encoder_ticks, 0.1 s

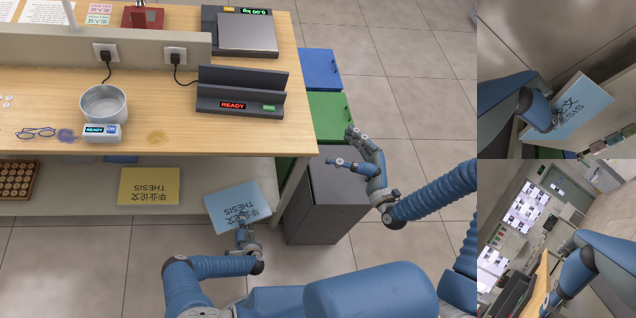R joints 123 28 4 130 -35 86 70, 677 -238 593, 62 79 -2, 79 -62 -2, 154, tips 26 -17 196, 37 167 199, 7 168 200, -22 168 194. L joints 35 14 78 69 -24 61 114, 638 82 11, 100 0 -1, 1 0 100, 14, tips 27 -56 198, 36 -96 199, 7 -96 200, -22 -96 194. Torso joints 12. Camera -45 301 1633, 53 -12 -84, -5 -99 10
3445,2368,2091,3522,1654,3026,2845,154,26,-17,196,37,167,199,7,168,200,-22,168,194,2448,2208,2937,2828,1779,2738,3347,14,27,-56,198,36,-96,199,7,-96,200,-22,-96,194,12

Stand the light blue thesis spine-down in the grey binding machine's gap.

3445,2368,2090,3523,1653,3026,2845,154,26,-17,196,37,167,199,7,168,200,-22,168,194,2460,2228,2941,2888,1793,2777,3325,0,29,-77,191,36,-84,195,8,-90,197,-22,-92,193,12
